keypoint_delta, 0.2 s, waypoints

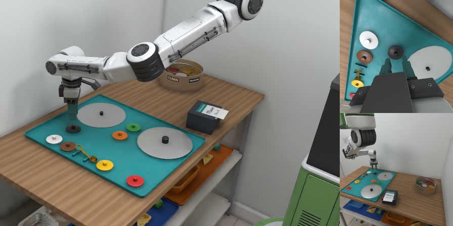R -281 818 1338, 1 100 1, -8 -1 100, 32. Base. Camera 893, 5 50 86, 100 -10 0

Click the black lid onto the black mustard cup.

R498508498498500500498501500 B500500500
